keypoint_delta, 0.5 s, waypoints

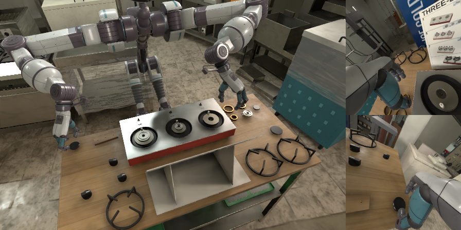R -518 781 614, 0 100 -1, -19 -1 -98, 32, tips 24 22 136, 24 94 137, 8 54 93. L 271 667 763, 1 100 0, -81 0 59, 63, tips 21 -17 154, 33 -100 154, 9 -100 155. Base. Camera 817, -2 70 71, 100 2 0

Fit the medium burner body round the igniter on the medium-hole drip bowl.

R501501500499499504498499495t500500500i500500500m500500500 L631577551510499518488500481t500500500i500500500m500499500 B500500500
